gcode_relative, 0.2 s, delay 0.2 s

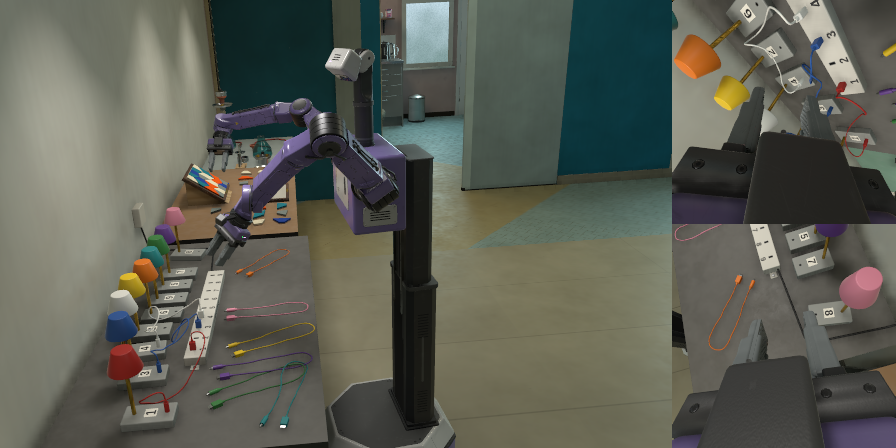R 535 -468 1153, 20 71 -68, 97 -24 4, 40. L 550 193 1061, 59 -3 -81, -49 78 -39, 40. Base. Camera 470 1820 1757, -16 -92 -36, -98 19 -4

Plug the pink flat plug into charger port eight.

T2 G91 G1 X-6.0 Y-10.4 Z-20.9 A5.5 B-3.3 C-5.4 S40.2
